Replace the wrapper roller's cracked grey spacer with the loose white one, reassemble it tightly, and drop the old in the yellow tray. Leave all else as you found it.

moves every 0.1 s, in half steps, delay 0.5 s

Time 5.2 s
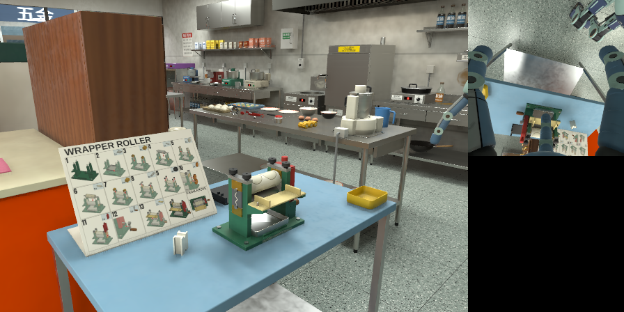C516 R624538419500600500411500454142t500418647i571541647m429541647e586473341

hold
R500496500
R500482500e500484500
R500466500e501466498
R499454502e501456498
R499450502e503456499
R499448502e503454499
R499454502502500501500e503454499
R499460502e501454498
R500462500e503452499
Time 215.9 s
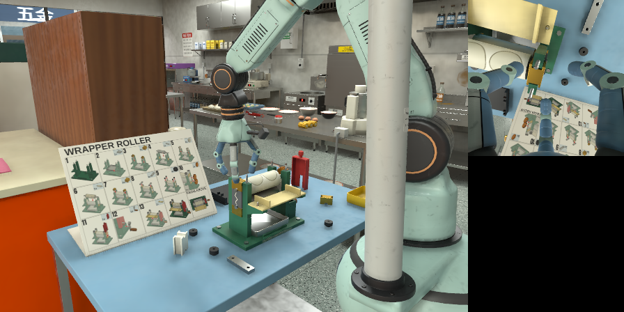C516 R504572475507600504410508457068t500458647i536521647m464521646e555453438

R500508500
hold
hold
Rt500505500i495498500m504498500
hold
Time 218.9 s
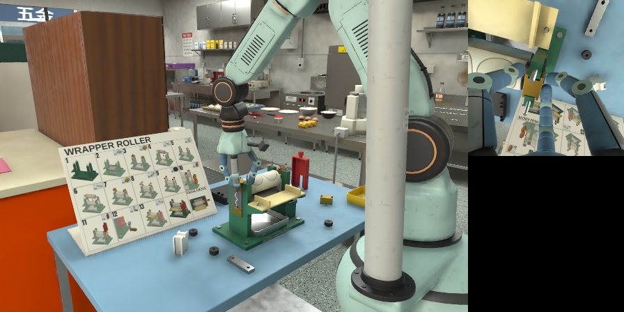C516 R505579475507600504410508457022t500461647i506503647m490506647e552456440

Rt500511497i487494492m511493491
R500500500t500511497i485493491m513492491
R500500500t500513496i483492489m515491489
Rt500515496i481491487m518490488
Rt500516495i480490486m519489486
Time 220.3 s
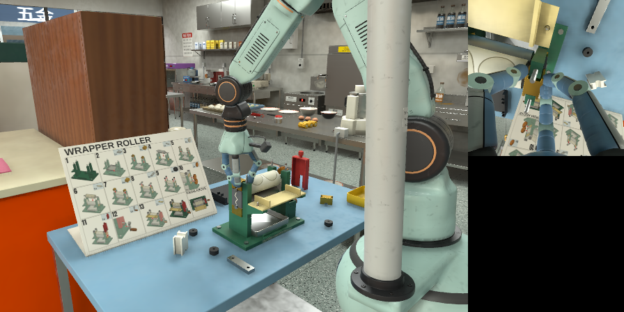C516 R505578475499599512410504458015t500465646i504500646m495503646e557453437

Ri483497489m515487487
Rt500493506i517515515m490502507
Rt500492507
Rt500496505
Rt500505502
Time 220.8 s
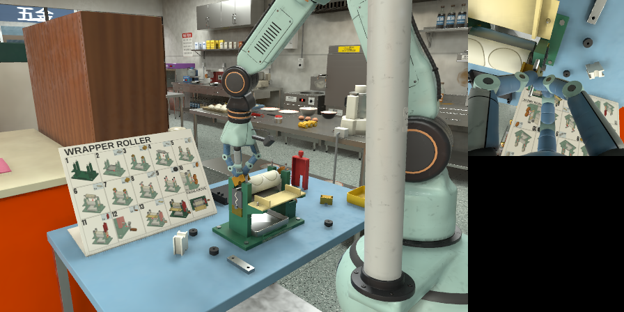C516 R504571475497599515410503458013t500482641i487487631m506500639e561450433

Rt500470503
R500500500t500457499
Rt500473498
Rt500505497
Rt500503499
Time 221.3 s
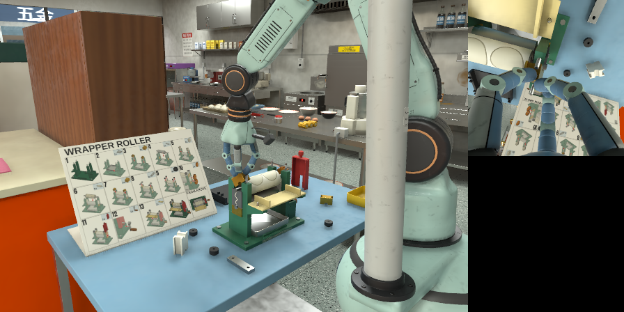C516 R505571475497599515410504458008t500479647i496494640m497507647e561450433

Rt500500499
Rt500505499
Rt500504500
Rt500511500i521516501m480510499
Rt500503500i531521500m470516498
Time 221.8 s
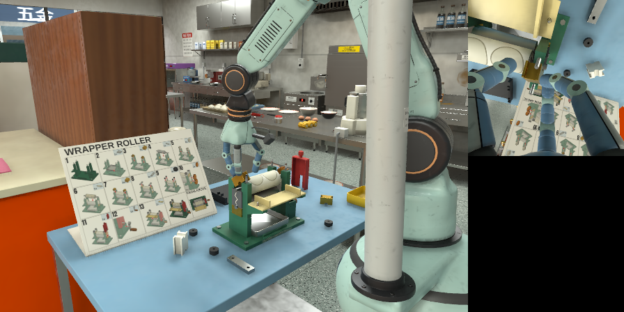C516 R505571475497599515410504458024t500453647i504498645m494506648e561450433

Rt500502500
Rm483510499
hold
hold
hold
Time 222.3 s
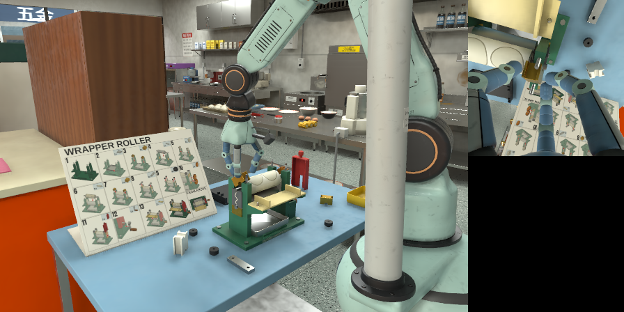C516 R505571475497599515410504458050t500458647i525514647m475514647e561450433

hold
R500502500493500494500
R500504502486500488500
R497504503485500486500
R498504501486500488500
R500504500492500492500
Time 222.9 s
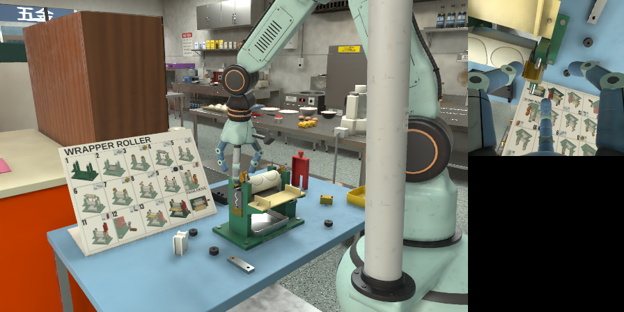C516 R505571475497599514410504457068t500458647i536521646m464521646e561450433

hold
R500500500
hold
R500502500
R500512500
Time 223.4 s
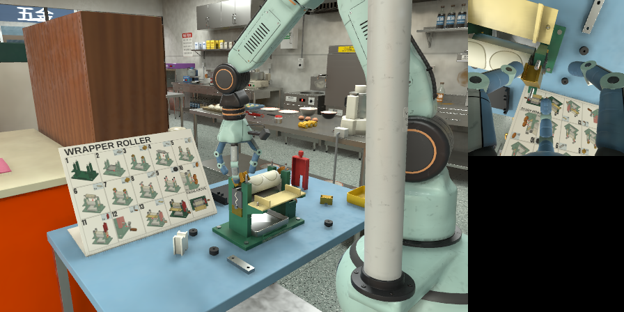C516 R505572475507600504410508457068t500458647i536521646m464521646e556453438

R500522500
R500526500
R500526498
R500522498
R500518500t500501500
hold
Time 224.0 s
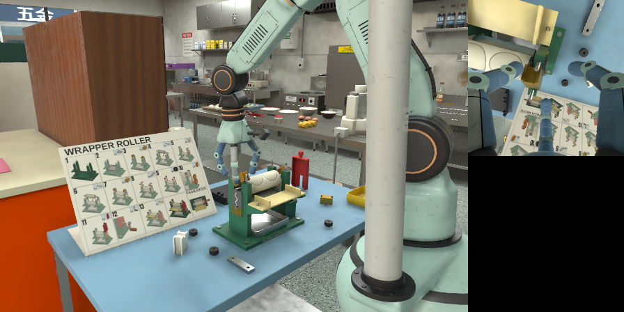C516 R505574475507600504410508457068t500458647i536521646m464521646e554454439

hold
Rt500505500i496498500m504498500
hold
Rt500505500i496498500m504498500
Rt500505500i496498500m504498500
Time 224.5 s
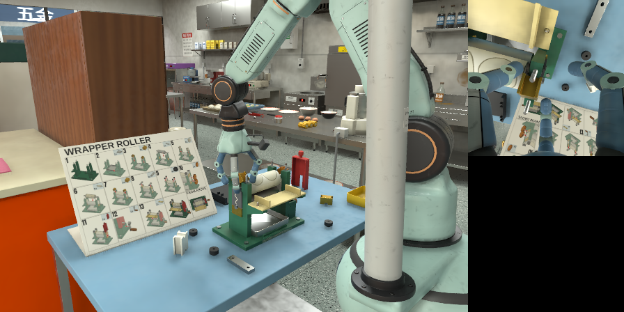C516 R505579475507600504410508457068t500458647i536521646m464521646e552456440

Rt500505500i496498500m504498500
Rt500500499i496497500m504498500
Rt500499500i496497500m504497500
Rt500498500i496498500m504497500
Ri496498500m504498500
